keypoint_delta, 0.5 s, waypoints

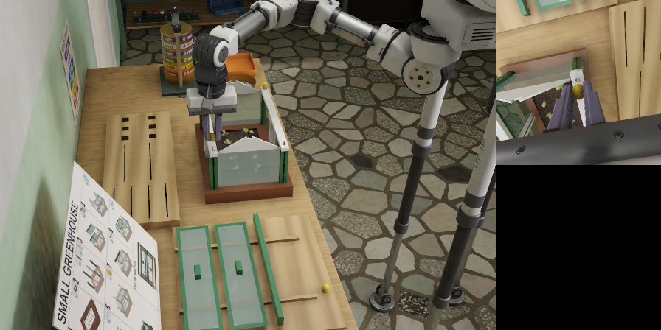R -76 813 1178, -1 100 -1, -98 -1 -17, 15. Base. Camera 1013, 1 61 79, 100 -1 0

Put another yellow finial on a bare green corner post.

R499518499487500499516500504
